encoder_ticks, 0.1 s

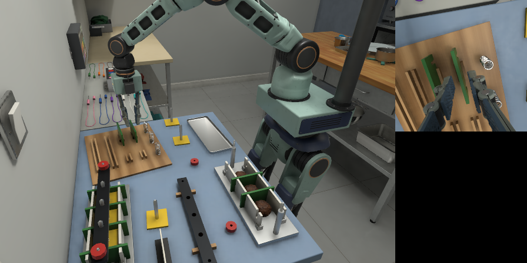R joints 0 49 -25 82 23 53 53, 589 -157 84, 0 -1 -100, -99 -12 0, 26. Torso joints 439. Base. Camera 615 760 586, -25 -81 -53, -96 30 1
2044,2610,1764,2982,2311,2656,2646,26,439,0,0,2048

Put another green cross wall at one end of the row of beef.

2048,2624,1771,2983,2315,2639,2638,26,439,0,0,2048
